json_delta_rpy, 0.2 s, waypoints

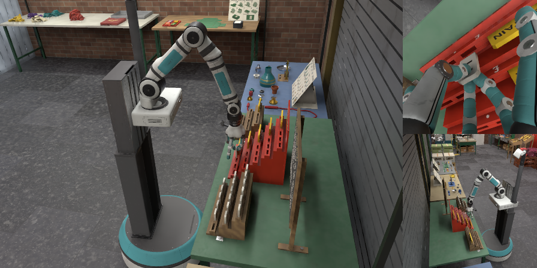R 498 -18 110, 6 -1 -100, 99 -8 6, 5, tips 0 -11 146, 89 -29 145, 6 8 146, -6 8 146, -92 -30 144. Base. Camera 569 -1501 1144, -15 83 -54, 99 15 -5

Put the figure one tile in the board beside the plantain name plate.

{"arm": {"position": {"x": 0.3, "y": 1.5, "z": -11.9}, "rotation": {"roll": 0.3, "pitch": -0.1, "yaw": 0.1}, "grip": 0.00, "thumb": {"thumb_x": 0.0, "thumb_y": 13.5, "thumb_z": -8.4}, "index": {"index_x": -0.1, "index_y": 0.1, "index_z": 0.1}, "middle": {"middle_x": -7.2, "middle_y": -9.8, "middle_z": -7.6}, "ring": {"ring_x": 7.9, "ring_y": -8.1, "ring_z": -6.0}, "little": {"little_x": 0.1, "little_y": -0.1, "little_z": 0.1}}, "base": {"forward": 0.0, "left": -0.1, "turn_left": 0.0}}
